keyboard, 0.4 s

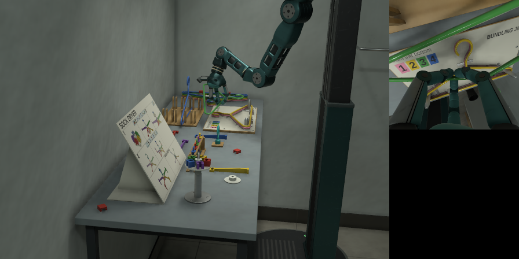R 133 582 2297, 16 97 16, 77 -23 59, 7, tips 0 -10 150, 8 5 150, -15 8 153. Base. Camera 1528, 0 30 95, 100 -1 0

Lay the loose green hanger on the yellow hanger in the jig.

> d2 r37 w29 i18 q16 j2 x7
